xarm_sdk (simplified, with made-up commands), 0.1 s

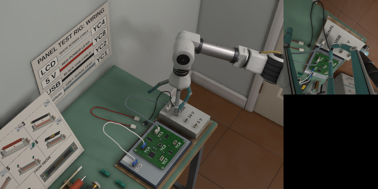R 619 -244 83, -2 10 -99, -99 16 3, 91, tips 0 -132 182, 12 5 200, -10 6 198. Base. Camera 272 731 1437, 29 -56 -78, -89 -46 0
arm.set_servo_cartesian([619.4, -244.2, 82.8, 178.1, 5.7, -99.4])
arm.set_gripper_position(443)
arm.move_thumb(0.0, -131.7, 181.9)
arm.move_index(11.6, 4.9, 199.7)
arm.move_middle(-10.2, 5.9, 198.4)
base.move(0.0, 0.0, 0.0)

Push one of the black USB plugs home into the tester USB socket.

arm.set_servo_cartesian([617.5, -242.4, 82.3, 181.9, 3.0, -98.6])
arm.set_gripper_position(370)
arm.move_thumb(0.0, -131.0, 181.8)
arm.move_index(-2.2, 3.3, 195.6)
arm.move_middle(3.8, 4.3, 193.9)
